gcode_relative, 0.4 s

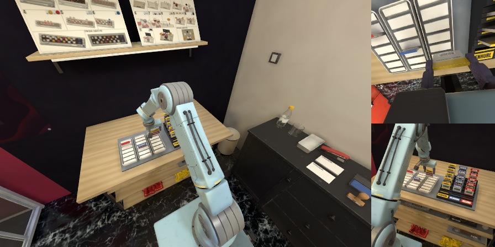R 646 81 153, 17 -1 -98, 0 -100 1, 57. Base. Camera 15 146 739, 67 -35 -65, -46 -89 0

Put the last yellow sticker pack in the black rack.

G91 G1 X-32.9 Y-85.9 Z-17.5 A0.0 B0.0 C0.0 S54.7
